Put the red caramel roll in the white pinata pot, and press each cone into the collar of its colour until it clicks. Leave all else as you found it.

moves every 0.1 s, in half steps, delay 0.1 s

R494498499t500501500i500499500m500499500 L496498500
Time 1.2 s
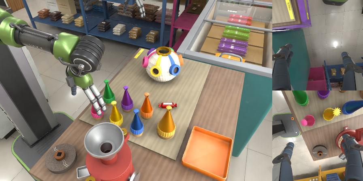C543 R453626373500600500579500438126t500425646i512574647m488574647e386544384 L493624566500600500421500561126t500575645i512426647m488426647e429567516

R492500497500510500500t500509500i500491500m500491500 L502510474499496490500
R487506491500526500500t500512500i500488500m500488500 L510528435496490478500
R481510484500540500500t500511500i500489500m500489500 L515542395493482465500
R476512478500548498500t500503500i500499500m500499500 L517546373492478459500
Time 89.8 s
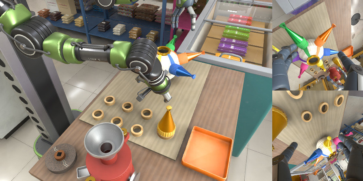C543 R514625386496583556425460553110t500435645i512563647m488563647e419571390 L555608477502595468550472418110t500564645i512437646m488437646e460580509

R537480446451480489500
R531488445451480489500
R527492444451480489500
R523498444451480489500
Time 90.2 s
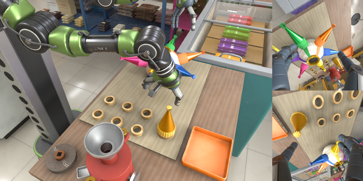C543 R521623377496595532417479552110t500435645i512563647m488563647e424568392 L555608477502595468550472418110t500564645i512437646m488437646e460580509

R521500444450480491500
R520500448453482490500
R513500462464488493500
hold
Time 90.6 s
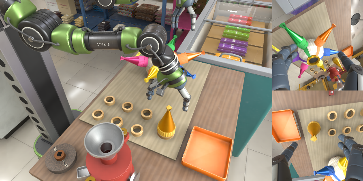C543 R525623368499600506411496546110t500435645i512563647m488563647e425567394 L555608477502595468550472418110t500564645i512437646m488437646e460580509

hold
hold
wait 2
R496498499
hold
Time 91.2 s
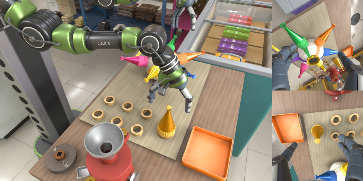C543 R525623366500600500411500545110t500435645i512563647m488563647e425567394 L555608477502595468550472418110t500564645i512437646m488437646e460580509

R497498497 L497498497
hold
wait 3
R499544502t500509500i500492500m500491500
R500586506t500512500i500488500m500488500
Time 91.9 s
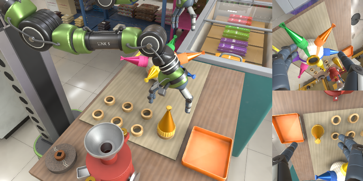C543 R526623366500600500411500545110t500436645i512563647m488563647e425567394 L555608477502595468550472418110t500564645i512437646m488437646e460580509

R502618507t500512500i500488500m500488500
R502618507t500512500i500488500m500488500
R499598504t500512500i500488500m500488500
R497574503t500512500i500488500m500488500
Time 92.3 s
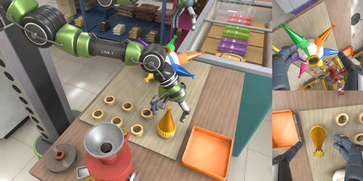C543 R527641367499600500411499545080t500451646i512548647m488548647e428564394 L555608477502595468550472418110t500564645i512437646m488437646e460580509

R496546501t500512500i500488500m500488500
R496524501t500512500i500488500m500488500
Rt500512500i500488500m500488500
Rt500512500i500488500m500488500
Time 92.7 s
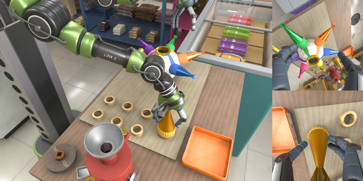C543 R527649367500600500411500545051t500466646i512534647m488534647e433559393 L555608477502595468550472418110t500564645i512437646m488437646e460580509

R494494500t500502500i500498500m500499500
R494486498t500512496i500490498m500491498
R496466499t500524490i500481494m500482494
R495444503t500530487i500476492m500476492
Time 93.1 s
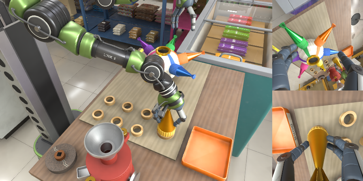C543 R527648367500600500411500545043t500470645i512531647m488530647e433559393 L555608477502595468550472418110t500564645i512437646m488437646e460580509

R497430524500498500500i500476492
R497426551500496500500t500529488i500473491m500474491
R499430579t500528489
R501432601498494499500
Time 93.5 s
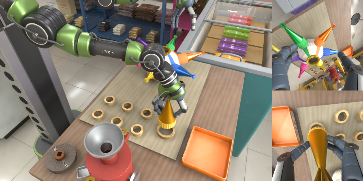C543 R527638372500600500410500544040t500473644i512531647m488529646e428565396 L555608477502595468550472418110t500564645i512437646m488437646e460580509

R503436616498494501500m500474492
R504438625498494501500
R505440629499494502500
R504440633500494500500
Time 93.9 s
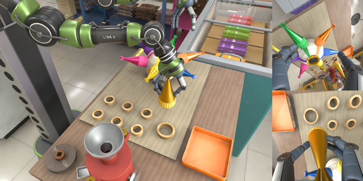C543 R528628390500600498409500541040t500473644i512531647m488529646e425569403 L555608477502595468550472418110t500564645i512437646m488437646e460580509

R505440635502492501500
R503440637502492501500
R503440637502492501500
R503442637500492500500
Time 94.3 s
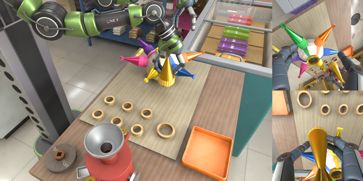C543 R529619411499600499407500537040t500473644i512531647m488529646e426568412 L555608477502595468550472418110t500564645i512437646m488437646e460580508

R501444636500492500500
R501446636502492501500
R499450635502492501500
R499456635502492501500
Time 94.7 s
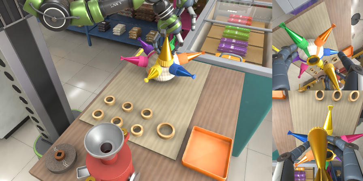C543 R530611433499600499406500533040t500473644i512531647m488529646e428565422 L555608477502595468550472418110t500564645i512437646m488437646e460580508

R497464635502492499500
R497472629502492499500
R495484593
R495490553
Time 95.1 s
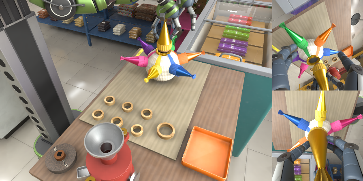C543 R530605454500600500404500529040t500473644i512530647m488529646e431559431 L555608477502595468550472418110t500564645i512437646m488437646e460580508

hold
hold
hold
hold
